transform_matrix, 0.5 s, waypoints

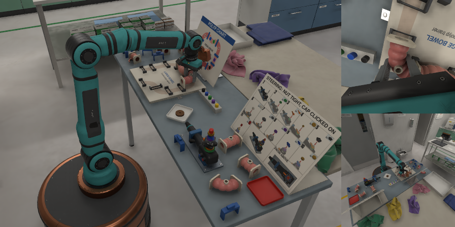R 628 -105 914, 0 0 -100, -19 98 0, 40. Base. Camera -420 -1108 1848, 52 58 -63, 74 -67 0
matrix: -0.981 -0.192 -0.005 0.628 -0.192 0.981 -0.001 -0.105 0.005 0.000 -1.000 0.914; gripper: 0.040
base: 0.000 0.000 0.000

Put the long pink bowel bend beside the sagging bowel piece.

matrix: -0.985 -0.174 -0.004 0.630 -0.174 0.985 0.007 -0.102 0.002 0.008 -1.000 0.896; gripper: 0.030
